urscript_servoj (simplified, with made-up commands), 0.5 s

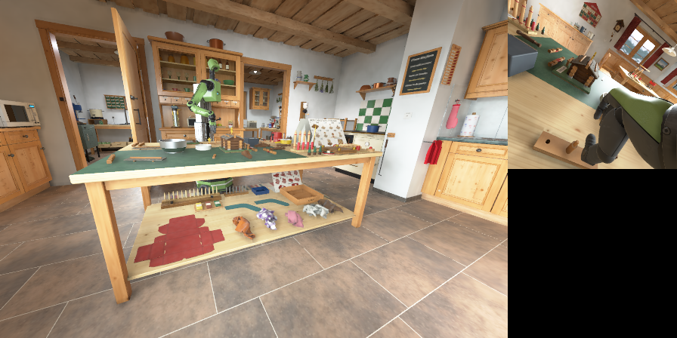R joints -11 43 83 -50 70, 399 -541 861, 11 -12 -99, 59 -79 16, 19, tips 16 23 106, 17 70 108, 6 43 75, -10 41 66. Torso joints 832. Base. Camera 1346 -1952 988, -34 90 -27, 93 36 2
servoj([-0.1858, 0.7539, 1.4555, -0.8650, 1.2270])
rq_move(205)
set_thumb([0.016, 0.023, 0.106])
set_index([0.017, 0.070, 0.108])
set_middle([0.006, 0.043, 0.075])
set_ring([-0.010, 0.041, 0.066])
set_torso([0.832])
set_base([0.000, 0.000, 0.0000])

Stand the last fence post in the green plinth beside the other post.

servoj([-0.1381, 0.7052, 1.3960, -0.8646, 1.1911])
rq_move(206)
set_middle([0.006, 0.043, 0.074])
set_ring([-0.010, 0.041, 0.067])
